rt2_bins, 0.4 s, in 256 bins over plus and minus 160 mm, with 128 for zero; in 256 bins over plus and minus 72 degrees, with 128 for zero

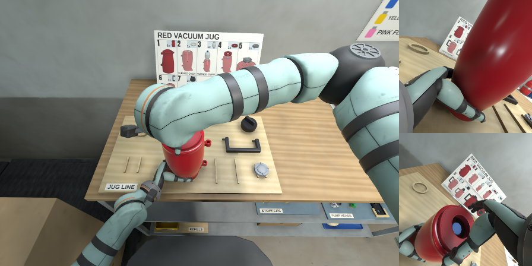R 385 43 1067, 4 0 -100, 99 -12 4, 81, tips 13 -21 97, 18 99 98, 3 99 99. L 379 46 890, 29 -93 -24, -95 -30 0, 81, tips 13 7 104, 18 -92 102, 3 -86 106. Base. Head 0 48. Camera 107 1 1420, 61 0 -79, 0 -100 0

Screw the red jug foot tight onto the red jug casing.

0 128 128 128 128 128 147 0 128 128 129 128 128 128 128 128 128 128 128 128 128 128 128 38 128 128 128 128 128 128 128 128 128 128 128 128 128 128
